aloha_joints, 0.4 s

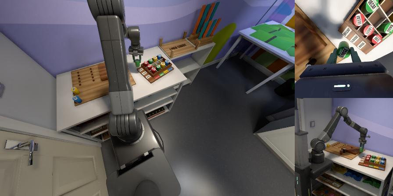R joints 21 47 73 0 60 12, 567 -267 154, 0 0 -100, -55 -84 -1, 40. Torso joints 534. Base. Camera -107 -31 720, 46 -23 -86, -44 -90 0
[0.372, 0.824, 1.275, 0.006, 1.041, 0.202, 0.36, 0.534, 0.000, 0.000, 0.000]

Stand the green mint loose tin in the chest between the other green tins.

[0.534, 0.924, 1.076, 0.002, 1.138, 0.044, 0.27, 0.534, 0.000, 0.000, 0.000]
